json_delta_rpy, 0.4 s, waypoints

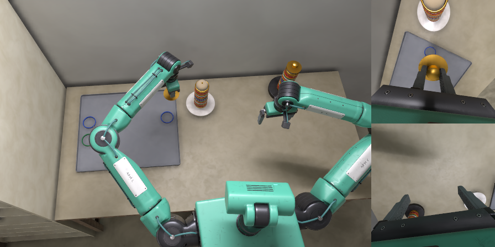R 451 -218 1071, 0 0 -100, 0 100 0, 110. L 663 179 1037, 0 0 -100, -98 -19 0, 29. Base. Camera -56 220 2281, 41 -6 -91, -15 -99 0

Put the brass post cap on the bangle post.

{"right": {"position": {"x": 0.0, "y": -0.8, "z": 0.1}}, "left": {"position": {"x": 41.5, "y": -104.2, "z": -2.3}, "rotation": {"roll": 0.0, "pitch": -0.5, "yaw": 0.8}, "grip": 0.16}, "base": {"forward": -0.1, "left": -0.1, "turn_left": 0.0}}
